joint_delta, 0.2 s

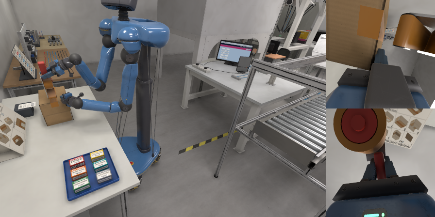R joints -38 25 126 -44 -95 -7, 570 -23 422, 89 -18 -42, -2 90 -44, 26. L joints -20 1 101 69 -51 23, 503 -114 204, 37 -92 -14, 5 -13 99, 0. Torso joints 682. Base. Camera 474 1246 870, -46 -71 -53, -86 51 6

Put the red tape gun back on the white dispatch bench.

R647483597654463479474 L501500495494497502500 B500500500
